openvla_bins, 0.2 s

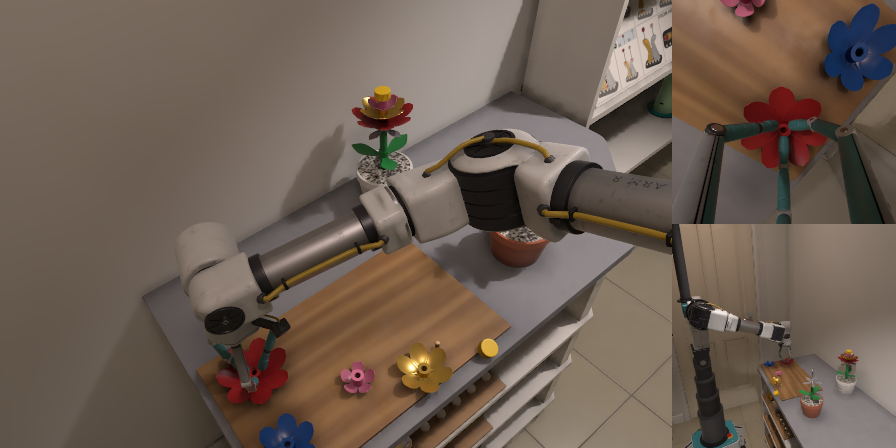R -138 247 878, 8 69 72, -77 50 -40, 15, tips 0 -15 198, 12 7 199, -12 6 198. Base. Camera 1593, -8 -70 -71

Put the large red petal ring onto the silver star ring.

128 121 121 128 128 128 1 128 128 128 128 128 128 128 128 128 128 128 128
